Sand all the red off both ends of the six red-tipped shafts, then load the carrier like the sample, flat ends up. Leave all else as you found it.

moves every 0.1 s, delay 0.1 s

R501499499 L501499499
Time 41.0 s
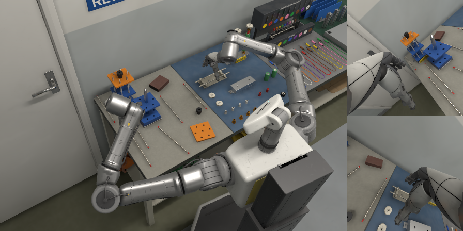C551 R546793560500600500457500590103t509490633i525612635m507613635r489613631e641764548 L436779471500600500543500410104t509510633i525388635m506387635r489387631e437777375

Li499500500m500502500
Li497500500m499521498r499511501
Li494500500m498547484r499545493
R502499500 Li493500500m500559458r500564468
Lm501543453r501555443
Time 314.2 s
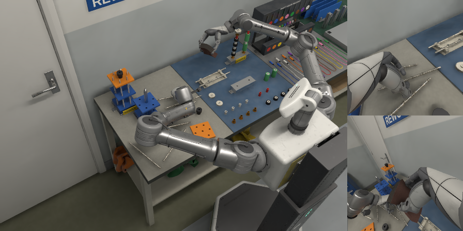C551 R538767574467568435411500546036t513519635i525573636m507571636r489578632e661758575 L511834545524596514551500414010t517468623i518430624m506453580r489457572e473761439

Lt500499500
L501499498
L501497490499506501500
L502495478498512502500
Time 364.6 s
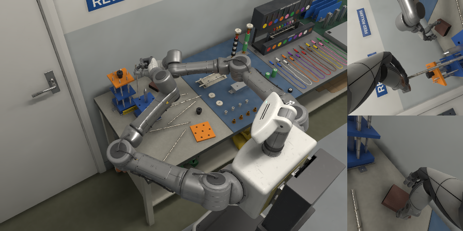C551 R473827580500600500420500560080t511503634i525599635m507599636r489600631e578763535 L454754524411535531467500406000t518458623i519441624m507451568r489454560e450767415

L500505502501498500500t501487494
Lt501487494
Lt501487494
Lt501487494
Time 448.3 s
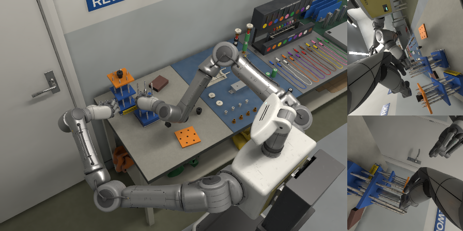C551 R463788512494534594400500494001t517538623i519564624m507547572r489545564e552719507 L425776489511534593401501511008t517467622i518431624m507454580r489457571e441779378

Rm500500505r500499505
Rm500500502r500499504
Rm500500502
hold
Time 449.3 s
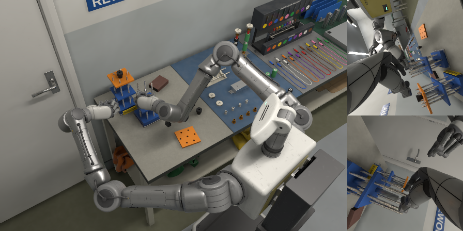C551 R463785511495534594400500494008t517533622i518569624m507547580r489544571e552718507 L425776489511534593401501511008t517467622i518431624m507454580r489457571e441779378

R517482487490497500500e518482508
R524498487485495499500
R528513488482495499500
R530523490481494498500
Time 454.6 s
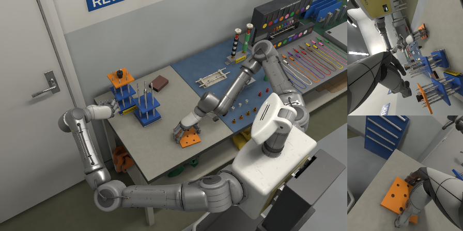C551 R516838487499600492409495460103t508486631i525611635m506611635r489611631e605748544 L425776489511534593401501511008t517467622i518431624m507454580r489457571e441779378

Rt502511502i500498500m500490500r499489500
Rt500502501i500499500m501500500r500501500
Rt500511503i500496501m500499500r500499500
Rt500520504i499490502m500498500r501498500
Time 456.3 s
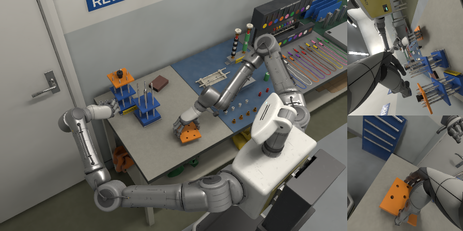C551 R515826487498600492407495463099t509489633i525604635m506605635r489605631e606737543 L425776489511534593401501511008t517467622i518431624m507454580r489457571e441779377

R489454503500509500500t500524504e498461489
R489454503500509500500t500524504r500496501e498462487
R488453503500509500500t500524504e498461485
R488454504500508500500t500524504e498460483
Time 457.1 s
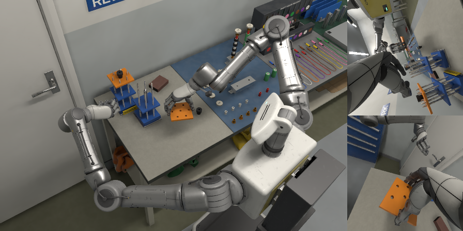C551 R504789492497600491402495483099t509489633i525604635m506605635r489605631e606704531 L425776489511534593401501511008t517467622i518431624m507454580r489457571e441779377

R480469521501490501500t499524504e491505501
R477476524500488500500t499524504e486525513
R472480526500487500500t499524504
R467487525500488500500t499524504
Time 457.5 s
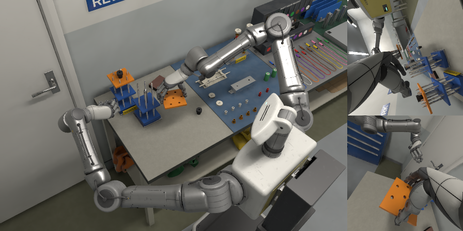C551 R495776500497600492405495471099t509489633i525604635m506605635r489605631e603702529 L425776488511534593401501511008t517467622i518431624m507454580r489457571e441779378

R464493524500490500500t499524504
R461496523500491500500t499524504r501496501e456531500
R461498524501492500500t499524504e453529494
R462499523501492501500t499524504e451528490
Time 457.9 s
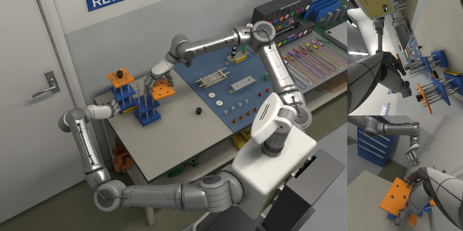C551 R477773511499600491411495455099t509489633i525604635m506605635r489605631e584718531 L425776489511534593401501511008t517467622i518431624m507454580r489457571e441779377

R465500523501493501500t499523504r500498500e452527486
R473503518500494501500t499523504e459522485
R481506512501496501500t499523504e468518487
R491504506t499524504r500497500
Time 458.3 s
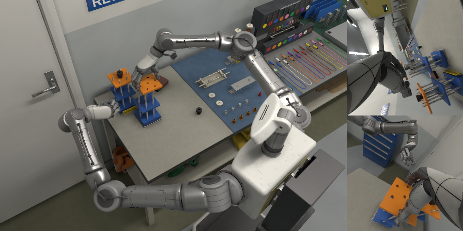C551 R465774519500600491416495447099t509489633i525604635m506605635r489605631e571725527 L425776489511534593401501511008t517467622i518431624m507454580r489457571e441779377

Rt499524504
Rt499524504
Rt499523504r500496501
Rt499523504
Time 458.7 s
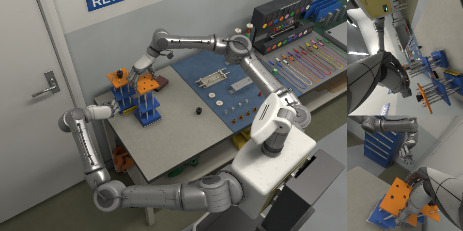C551 R462775520500600492416495445099t509489633i525604635m506605635r489605631e568727525 L425776489511534593401501511008t517467622i518431624m507454580r489457571e441779377

Rt499523504
R502500500t499523504r500497500
R502503499501500499500t499524504r500498500
R503505499t499523504
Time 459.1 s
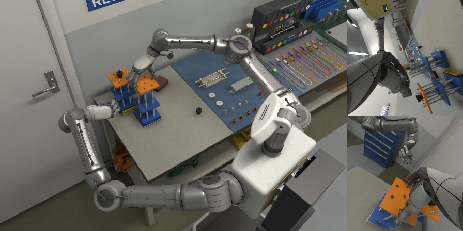C551 R462775520500600492416495445099t509489633i525604635m506605635r489605632e568727525 L425776489511534593401501511008t517467622i518431624m507454580r489457571e441779377

R502505499t499523504r500497500
R502503501t499523504
R501502501t499523504
Rt499523504r500496501
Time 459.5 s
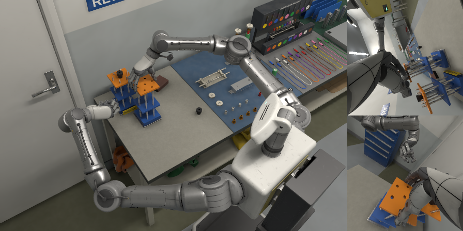C551 R462777521501600492416496445099t509489633i525604635m506605635r489605631e568728525 L425776489511534593401501511008t517467622i518431624m507454580r489457571e441779377

R501500499t499523504
R501500498t499523504
R502501497t499523504r500497500
R504501498t499523504
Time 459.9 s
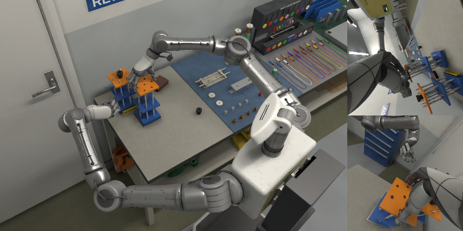C551 R461778520501600493416496445099t509489633i525604635m506605635r489605632e567728525 L425776489511534593401501511008t517467622i518431624m507454580r489457571e441779377

R505501499t499523504
R505501500t499523504
R503502501t499523504r500496501
R502502502t499523504
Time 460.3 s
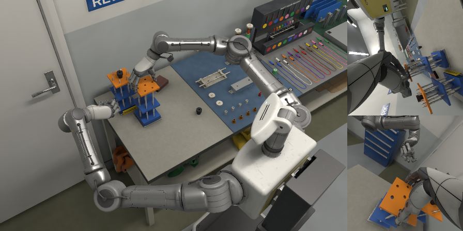C551 R462779520500600493416496445099t509489633i525604635m506605635r489605631e568728526 L425776489511534593401501511008t517467622i518431624m507454580r489457571e441779377

R501501501t499523504
R501501500t499523504m499492500r500498500
R501501499t499523504
R501503499t499523504
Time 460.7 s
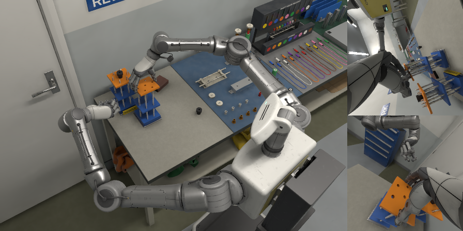C551 R462779521501600492416496445099t509489633i525604635m506605635r489602632e568729526 L425776489511534593401501511008t517467622i518431624m507454580r489457571e441779377

R502507499t499522504r500498500
R502511499t499522504
R502514500t499522504
R502518500t501525504m501492500r500497500
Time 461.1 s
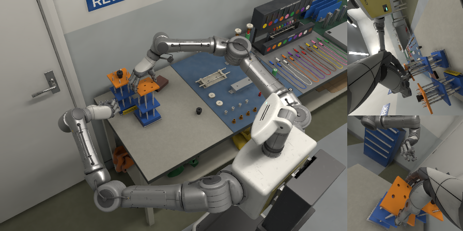C551 R462780520500600493416496445099t509489633i525604635m506605635r489602631e568730526 L425776488511534593401500511008t517467622i518431624m507454580r489457571e441779377

R502521500t501526505
R501518500500500499500t501526505r500496501
Rt500525504i499487501m500496500r500495501
Rt500525504m499497500
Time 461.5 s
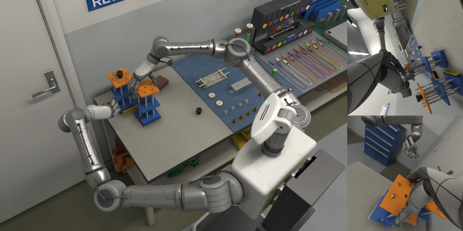C551 R462786521501600493416497445097t509489633i525604635m507601635r489605631e568733527 L425777489511534593401501511008t517467622i518431624m507454580r489457571e441779378

Rt501525504r500496501
Rt501525504
Rt501525504
Rt500519504i500490501m500497500r500497500
Rt500506502i500497501m500499500r500499500
Rt500499500i500501500m500501500r500501500
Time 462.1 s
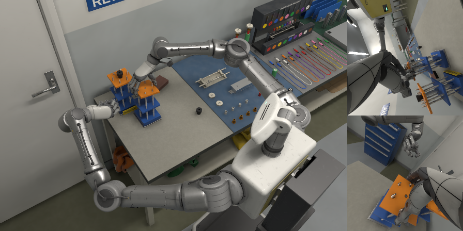C551 R462786520501600493416497445098t509489633i525604635m506602635r489605631e568733527 L425776489511534593401501511008t517467622i518431624m507454580r489457571e441779377

hold
R502500500t500500499i500501500m500501500r500501500
Rt500499499m500501500r500501500
Rt500497498i500503500m500504500r500503500
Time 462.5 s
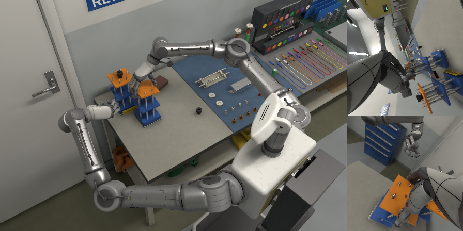C551 R462787520501600493416497445101t508486632i525605635m506603635r489606631e568733527 L425776489511534593401501511008t517467622i518431624m507454580r489457571e441779377

Rt499494495i500504501m500510500r500509499
Rt499491495i500513496m500518496r500513496
Rt499489496i500514494m500518494r500513495
Rt498488496i500513492m500514493r500512493
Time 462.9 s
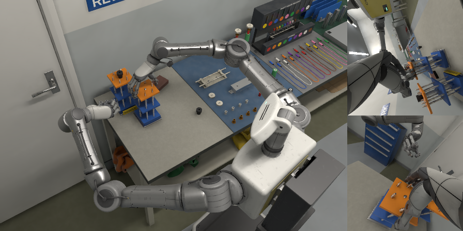C551 R462787520501600493416497445103t508481628i525613635m506613635r489614630e568733527 L425776489511534593401501511008t517467622i518431624m507454580r489457571e441779377

Rt499494498i500508494m500506495
Ri500506494
Rt500500499i500503497
Rt500502501
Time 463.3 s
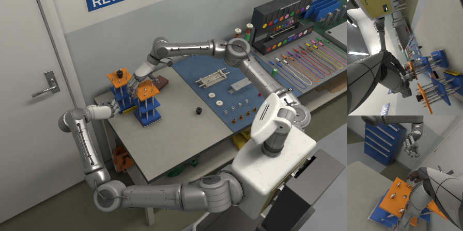C551 R462787521501600493416497445103t507472625i525623628m506626627r489626624e568733527 L425776489511534593401501511008t517467622i518431624m507454580r489457571e441779377

Rt500503501
Rt500502500
Rt500503500
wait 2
R502497499t500499500
R502490499e495494495
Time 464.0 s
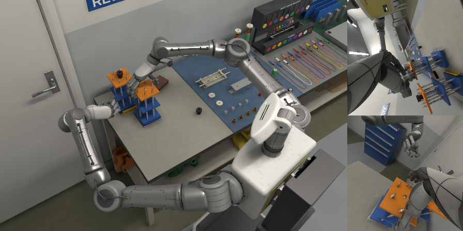C551 R462787520501600493416497445103t507478627i525625626m506626627r489626623e568733527 L425776489511534593401501511008t517467622i518431624m507454580r489457571e441779377

R502482500e495491494
R502474500
R502473500
R502481500
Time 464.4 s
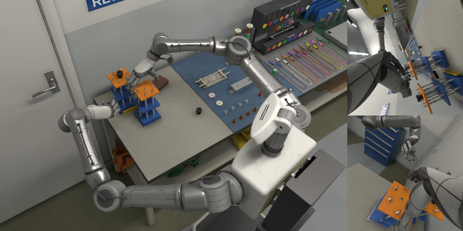C551 R462779520501600493416497445103t507477626i525625626m506626627r489626623e568729526 L425776489511534593401501511008t517467622i518431624m507454580r489457571e441779377

R502492499
hold
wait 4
R503499499
hold
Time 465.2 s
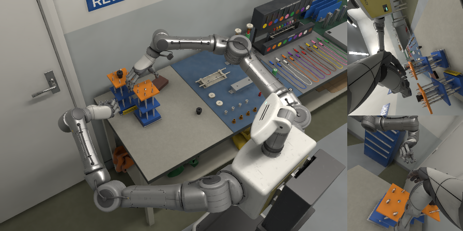C551 R462776520501600493416497445103t507477626i525625626m506626627r489626623e568727525 L425776489511534593401501511008t517467622i518431624m507454580r489457571e441779377

hold
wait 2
Rt500501501i500498502m500499501r500499500
Rt501505503i500494505m500496503r498480503
R502499500t501510505i500488507m500491505r498436491
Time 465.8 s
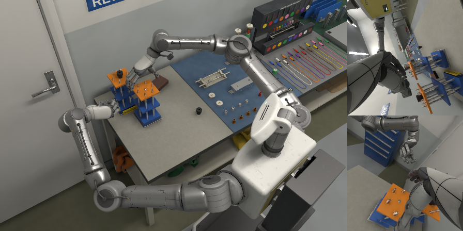C551 R462776520501600493416497445103t507477627i525625627m506626628r489625623e568727525 L425776489511534593401501511008t517467622i518431624m507454580r489457571e441779377

Rt502513506i501487507m500489507r500423463
Rt501509504i501492504m501491505r502442447
hold
Rr501496481
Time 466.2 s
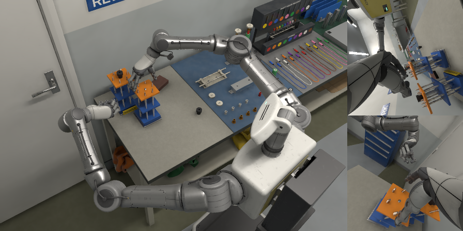C551 R462776520501600493416497445103t509489633i526612635m507614635r489544583e568727525 L425776489511534593401501511008t517467622i518431624m507454580r489457571e441779377

Rr500500494
R504499499500499500500t501504501i500496501m500497501
R512501496500495500500t501507501i500493501m500494501
R523502493501489500500t502510500i500490500m500491500
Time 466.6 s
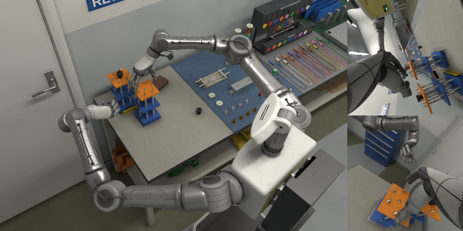C551 R463776520501600493417497444103t509492634i526610635m507612635r489543572e568727525 L425776489511534593401501511008t517467622i518431624m507454580r489457571e441779377

R533503490501484500500t502510500i500490500m500489500
R538504489501481500500t502510500i500490500m500489500e517506512
R539505488500480500500t502510500i500490500m500489500e517506511
R539504488500479500500t502511500i500489500m500489500e516506510
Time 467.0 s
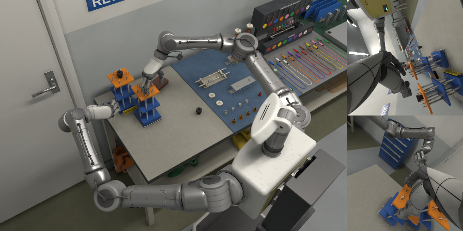C551 R476778516502600495432498427077t511505634i526597636m507599636r489544572e575728531 L425776489511534593401501511008t517467622i518431624m507454580r489457571e441779377

R539505487500479500500t502511500i500490500m500489500e516506509
R540506488501479500500t500501500i500499500m500499500
R540508490500479500500t500508499i500497499m500496499r500500498
R540512494500479500500t500499500i500498500m500498500r501500500
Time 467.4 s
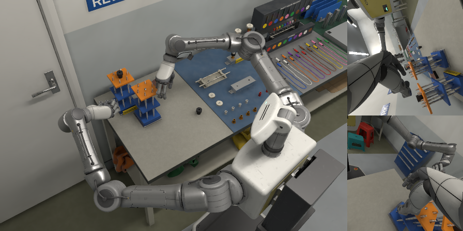C551 R491780512502600497456498410059t513514634i526588636m507590636r489544572e584729535 L425776489511534593401501511008t517467622i518431624m507454580r489457571e441779377

R539521501500480500500t500503500i500496500m500495500
R538529509500480500500t500504500i500497500m500498500r500500501e512518508
R537536515500479500500t501513499i499494500m500495499r500500497
R536540518501479500500t500501500i500499500m500499500r499500500
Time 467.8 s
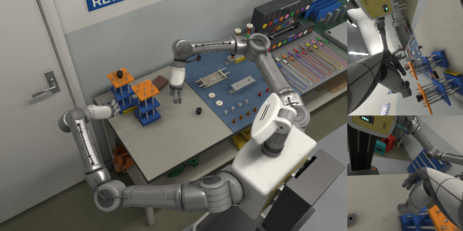C551 R506790514501600498483498402050t513518634i526584635m507586635r489543572e592735539 L425776489511534593401501511008t517467622i518431624m507454580r489457571e441779377

R536542519501479500500t499497500i500501500
R537542519500480500500r500500502e510524506
R537541519500480500500
R536541518501480500500
